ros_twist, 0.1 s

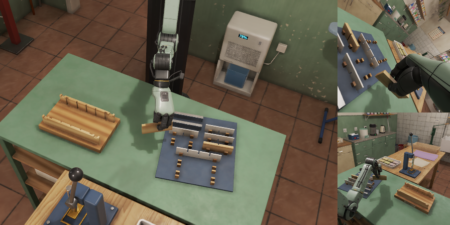R 678 -28 134, 14 -18 -97, 96 27 9, 8, tips 20 43 149, 30 70 150, 8 69 150, -13 51 67. Base. Camera 1602 -65 1333, -64 4 -77, -2 100 7

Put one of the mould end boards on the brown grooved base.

twist: {linear: {x: -0.031, y: -0.182, z: 0.030}, angular: {x: 0.01, y: -0.15, z: 0.66}}
gripper: {position: 0.000}
thumb: {thumb_x: 0.000, thumb_y: 0.000, thumb_z: 0.000}
index: {index_x: 0.000, index_y: 0.000, index_z: 0.000}
middle: {middle_x: 0.000, middle_y: 0.000, middle_z: 0.000}
ring: {ring_x: 0.000, ring_y: 0.000, ring_z: 0.000}
cmd_vel: {linear: {x: 0.000, y: 0.000}, angular: {z: 0.00}}
